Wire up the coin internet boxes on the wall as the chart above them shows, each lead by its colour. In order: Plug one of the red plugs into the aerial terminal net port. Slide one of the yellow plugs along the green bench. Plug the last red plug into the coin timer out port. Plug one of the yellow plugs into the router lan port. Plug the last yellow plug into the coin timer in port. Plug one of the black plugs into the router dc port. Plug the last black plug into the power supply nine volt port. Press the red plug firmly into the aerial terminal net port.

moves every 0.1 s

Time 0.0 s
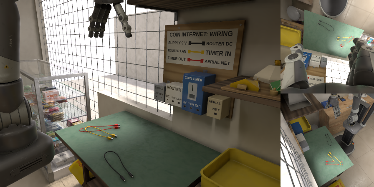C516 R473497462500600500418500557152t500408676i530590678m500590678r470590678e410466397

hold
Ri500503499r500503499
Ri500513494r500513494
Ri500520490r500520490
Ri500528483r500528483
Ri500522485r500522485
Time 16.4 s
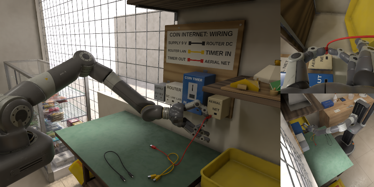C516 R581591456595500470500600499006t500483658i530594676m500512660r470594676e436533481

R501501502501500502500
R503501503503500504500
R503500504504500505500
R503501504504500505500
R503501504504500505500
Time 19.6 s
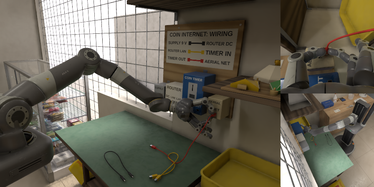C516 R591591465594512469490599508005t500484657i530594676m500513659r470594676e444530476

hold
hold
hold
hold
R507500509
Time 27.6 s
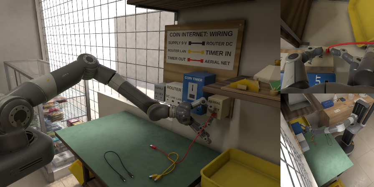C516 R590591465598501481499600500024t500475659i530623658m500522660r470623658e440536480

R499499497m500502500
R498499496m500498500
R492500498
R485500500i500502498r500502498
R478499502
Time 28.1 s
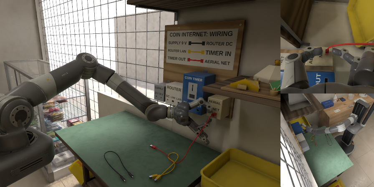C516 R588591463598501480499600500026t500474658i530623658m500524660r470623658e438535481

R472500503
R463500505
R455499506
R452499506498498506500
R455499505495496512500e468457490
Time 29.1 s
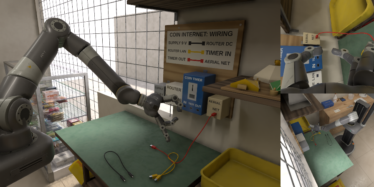C516 R550591465593537494463591483025t500474658i530623659m500523660r470623659e414495466

R484497490493489525500
R484498490492488525500
R485498491491488525500
R487499491491488525500e504493488
R487501492491489524500e510497492
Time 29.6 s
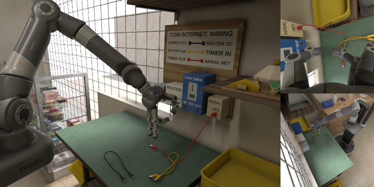C516 R540591460567574502433562459025t500474658i530623659m500523660r470623659e414483450

R487502491491488524500e516500494
R488503489491488524500e522503496
R489505490490488524500e527507498
R490508491490487524500
R490510491491486523500
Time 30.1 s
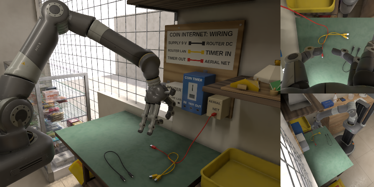C516 R532594454525597496428516432025t500474658i530623659m500523660r470623659e426485449

R490511490491486523500
R490513490492485522500
R491516490493484522500
R491519490495482520500
R490521488497480518500
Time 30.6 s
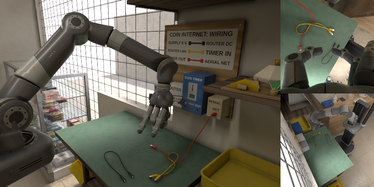C516 R525602449488598482453479414025t500474658i530623659m500523660r470623659e443496451

R487524487500477513500
R485526486503475508500
R484529484505474506500
R485531484505475505500
R487537484505475505500
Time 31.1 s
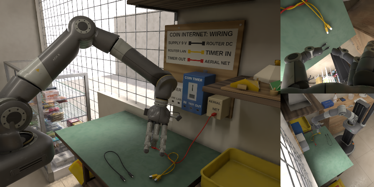C516 R517618440481596479502479402025t500474658i530623659m500523660r470623659e448498449

R489541484505475505500
R494543486504481504500
R498542489503488502500
R501533493501494501500
R502521496
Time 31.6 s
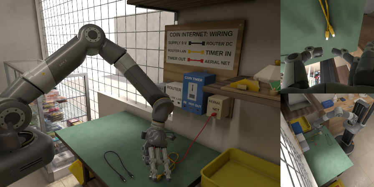C516 R515640433480596479534486407025t500474658i530623659m500523660r470623659e456506450

R502510498
hold
hold
hold
hold
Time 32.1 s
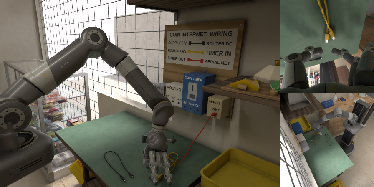C516 R515643433481596479534486407025t500474658i530623659m500523660r470623659e457508450

R499505501500501500500
R498511502500502500500
R498513502500502500500
R498512501500502500500
R498511500
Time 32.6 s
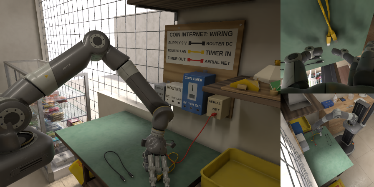C516 R514648434480596479531486406025t500474658i530623659m500523660r470623659e459511451

R499510501
R501508501
R503506501
R505504501
R506503501
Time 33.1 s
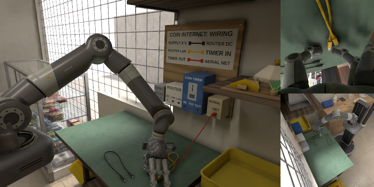C516 R516652434480596479531486406025t500474658i530623659m500523660r470623659e461514452

R508501500
R508500499
R508500499
R507500500
hold
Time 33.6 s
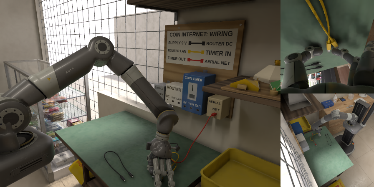C516 R520652434480596479531486406025t500474658i530623659m500523660r470623659e463517451

R501500500
hold
hold
hold
hold
R503500500t500505500i500502498m500495500r500502498
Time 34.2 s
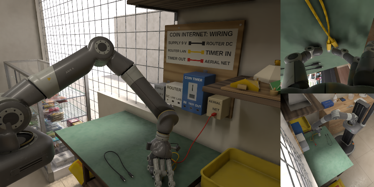C516 R520652434480596479531486406025t500474658i530623659m500523660r470623659e463517451

R505501499
Rm500495500
R501500500t500503500m500495500
Rt500503500m500495500
Rt500503500m500495500
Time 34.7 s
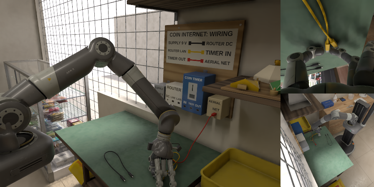C516 R521652434480596479531486406013t500480658i530622660m500516660r470622660e464518451

Rt500504500m500495500
Rt500504500m500498500
Rt500502498i500502498m500494497r500502498
R499500500t500509494i500499501m500483489r500499500
R496499499t500515489i500496504m500474481r500496503
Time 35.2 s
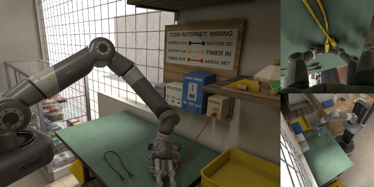C516 R521652434480596479531486406007t500482658i530621660m500512660r470620661e464518451

R493497499t500517488i500493506m500473480r500493505
R489496499t500518489i500492506m500473482r500494504
R486495500i500492506r500497502
R483494503i500493505r500499500
R482494506i500493504m500473481
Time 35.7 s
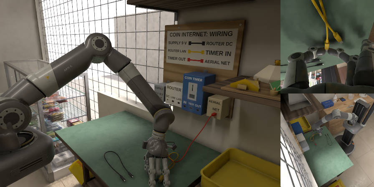C516 R516651434480596479531486406004t500483658i530612668m500511659r470606671e460513452

R483496509e490490502
R487497511i500496502r500504497
R494498507t500518488i500494503
Ri500493504
R500500500
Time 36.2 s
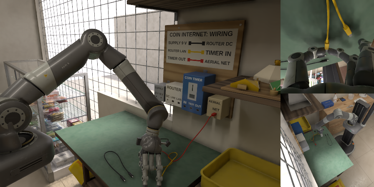C516 R509649438480596479531486406004t500483658i530601673m500511660r470602674e456510453

Ri500495502
hold
hold
Ri500498501
R497499502
R492498507
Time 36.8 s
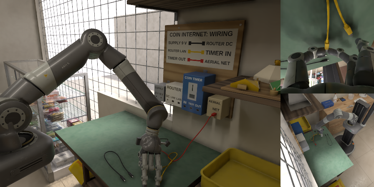C516 R509649438480596479531486406004t500483658i530595676m500511660r470602674e456509453

R486496513500501500500
R479495520500504500500
R473495527500507500500
R470495531500510500500
R470496533500513501500
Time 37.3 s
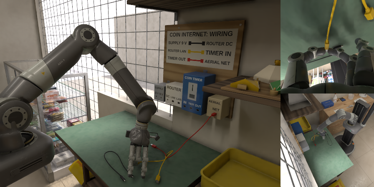C516 R494646452478596482518486403004t500483658i530595677m500511660r470602674e447505457

R471497534500514501500
R471499535500515500500
R471500536500516500500
R472500536500516501500
R473500536501516501500
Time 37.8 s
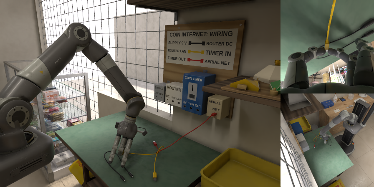C516 R478646472473596489488485402004t500483658i530595677m500511660r470602674e437503463

R473499536501516500500
R472499536500515500500
R471500536500514500500
R472500536501513500500
R473500534501511501500
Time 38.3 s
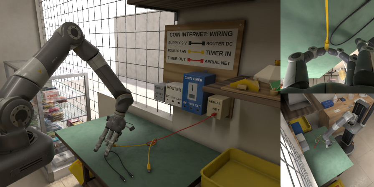C516 R462645492472596497461486409004t500483658i530595677m500511660r470602674e427502467

R475500531500509501500
R480500525500505500500
R486500518501502500500
R492500511
R497500504
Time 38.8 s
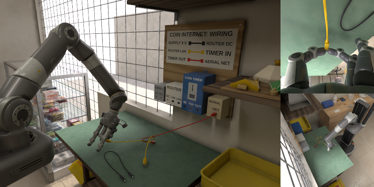C516 R454645503471596499455486412004t500483658i530595677m500511660r470602674e421502470

hold
hold
hold
hold
hold
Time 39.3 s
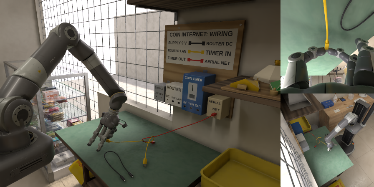C516 R454645503471596500455486412004t500483658i530595677m500511660r470602674e421502470

hold
hold
hold
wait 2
R499500502
R497500503
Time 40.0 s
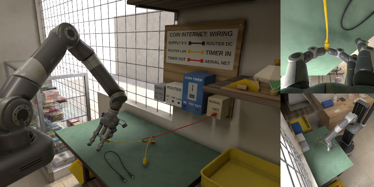C516 R453645503471596500455486412004t500483658i530595677m500511660r470602674e421502470

R495500504
R495500504
R496500504
R496500504
R495500504
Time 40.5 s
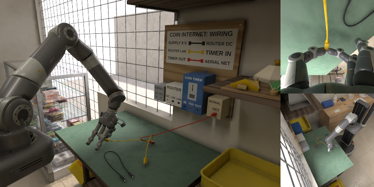C516 R451645505471596500455486412004t500483658i530595677m500511660r470602674e420502470

R495500504
R496500504
R496500503
R496500503
R496500504
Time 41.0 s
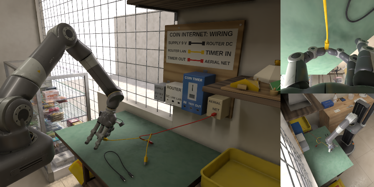C516 R449645507471596500455486412004t500483658i530595677m500511660r470602674e419502471

R496500504
R495500504
R495500504
R496500504
R496500504t500518487m500474482r500506496
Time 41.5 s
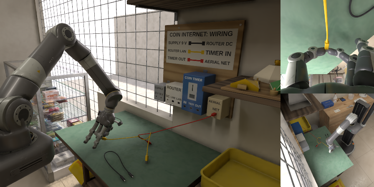C516 R446645509471596500455486412004t500483658i530595677m500511660r470602674e417503471

R496500504
R496500504
R496500504
R496500504
R496500504
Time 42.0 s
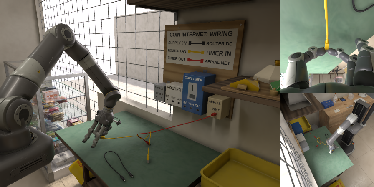C516 R444645512471596500455486412004t500483658i530595677m500511660r470603674e416503472

R495500504
R495500504
R496500504
R496500504
R495500503
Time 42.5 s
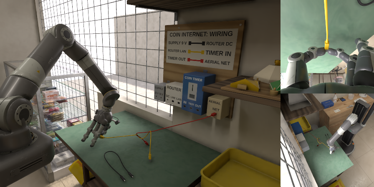C516 R442645514471596500455486412004t500483658i530595677m500511660r470603674e415503472

R495500503
R496500504
R496500504
R495500504
R495500504
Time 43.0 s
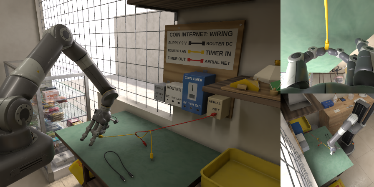C516 R440645516471596500455486412004t500483658i530595677m500511660r470603674e413503473

R495500504
R496500504
R496500504
R495500504
R495500504
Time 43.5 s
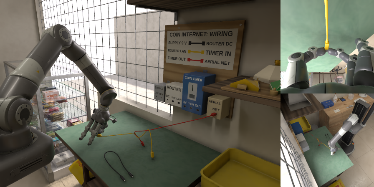C516 R437645518471596500455486412004t500483658i530595677m500511660r470603674e412504473

R496500504
R496501504
R495501504
R495500504
R495500504
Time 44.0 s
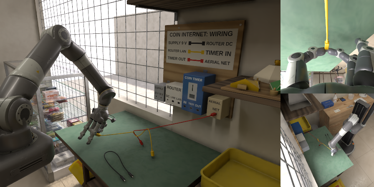C516 R435645520471596500455486412004t500483658i530595677m500511660r470603674e411504474

R495501504e501500500
R494501504
R495500504
R495500504
R495500504
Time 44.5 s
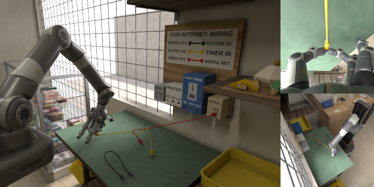C516 R433645522471596500455486412004t500483658i530595677m500511660r470603674e410504474

R495501504
R496501503
hold
R499500501
hold
